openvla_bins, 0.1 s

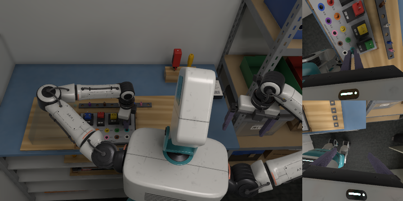R 349 110 991, -7 62 78, 98 17 -5, 128. L -120 120 1291, -7 62 78, 19 -76 62, 11. Base. Camera 2030, 7 -62 -78

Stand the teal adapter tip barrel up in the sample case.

128 128 128 128 128 128 255 128 130 130 128 128 128 1 128 128 128
